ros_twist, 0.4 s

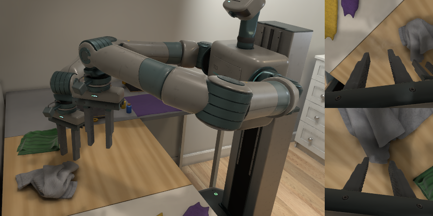R 710 -17 819, 1 0 -100, 61 -79 0, 46. L 645 167 961, 0 -1 -100, 83 -56 0, 42. Base. Camera 804 915 1423, -38 -82 -42, -92 40 6

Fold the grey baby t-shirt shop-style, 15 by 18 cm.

right_twist: {linear: {x: -0.001, y: 0.004, z: -0.052}, angular: {x: 0.00, y: 0.00, z: 0.02}}
right_gripper: {position: 0.046}
left_twist: {linear: {x: 0.000, y: 0.000, z: 0.000}, angular: {x: 0.00, y: 0.00, z: 0.00}}
left_gripper: {position: 0.042}
cmd_vel: {linear: {x: 0.000, y: 0.000}, angular: {z: 0.000}}
